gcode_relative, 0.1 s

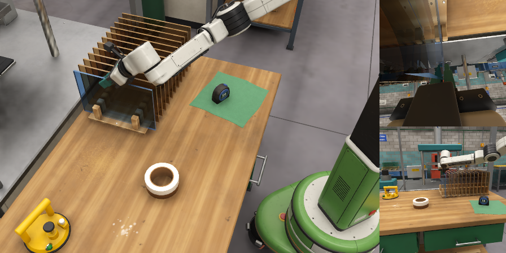R 476 778 198, 51 52 -68, -74 67 -5, 10. Camera -563 939 1105, 60 -28 -75, -42 -91 0

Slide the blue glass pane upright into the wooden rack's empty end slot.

G91 G1 X0.0 Y0.1 Z0.0 A0.0 B0.0 C0.0 S21.1
